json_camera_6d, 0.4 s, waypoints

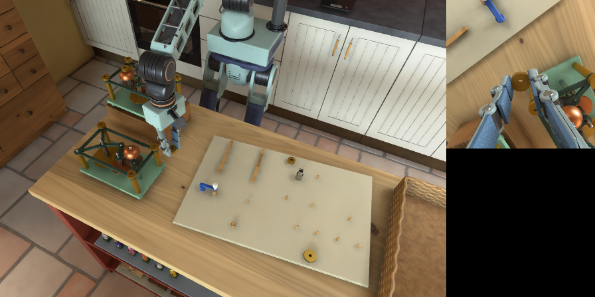R -154 -7 914, -1 63 77, -63 60 -50, 26. Base. Camera 1703, 1 -63 -77
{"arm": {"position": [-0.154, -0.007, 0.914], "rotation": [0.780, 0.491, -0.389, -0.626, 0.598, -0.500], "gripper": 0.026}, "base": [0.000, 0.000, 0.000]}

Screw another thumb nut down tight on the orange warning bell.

{"arm": {"position": [-0.240, -0.029, 0.910], "rotation": [1.000, -0.003, 0.025, 0.018, 0.775, -0.631], "gripper": 0.000}, "base": [0.000, 0.000, 0.000]}
